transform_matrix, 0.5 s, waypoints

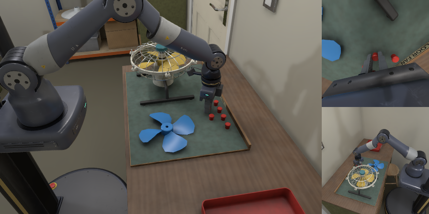R 646 92 848, 0 0 -100, 40 92 0, 18. Base. Camera 474 -633 1465, -1 77 -64, 100 -2 -4
matrix: -0.918 0.397 0.004 0.646 0.397 0.918 0.002 0.092 -0.003 0.003 -1.000 0.848; gripper: 0.018
base: 0.000 0.000 0.000

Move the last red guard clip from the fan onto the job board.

matrix: -0.918 0.397 0.003 0.647 0.397 0.918 0.002 0.093 -0.002 0.003 -1.000 0.849; gripper: 0.031
